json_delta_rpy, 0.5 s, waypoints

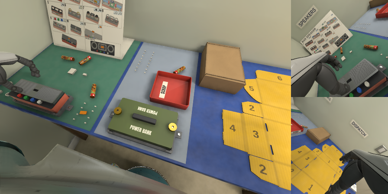R 314 -453 268, -1 0 -100, 100 0 -1, 96, tips 15 -12 123, 21 106 124, 4 106 125. L 311 492 107, 0 0 -100, -100 -5 0, 55, tips 15 -12 124, 23 -81 125, 7 -81 125. Base. Head 18 57. Camera 179 22 423, 52 17 -84, 31 -95 0

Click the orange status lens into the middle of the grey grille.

{"right": {"position": {"x": 0.1, "y": 0.0, "z": -0.1}, "rotation": {"roll": -0.1, "pitch": -0.2, "yaw": 0.1}}, "left": {"position": {"x": 0.1, "y": -0.1, "z": -0.3}, "rotation": {"roll": -0.6, "pitch": -0.2, "yaw": -0.2}, "grip": 0.74, "thumb": {"thumb_x": 0.9, "thumb_y": 24.4, "thumb_z": -1.1}, "index": {"index_x": -7.6, "index_y": -23.8, "index_z": -1.2}, "middle": {"middle_x": -0.6, "middle_y": 38.2, "middle_z": -48.3}}, "base": {"forward": -0.3, "left": 0.3, "turn_left": 0.0}}
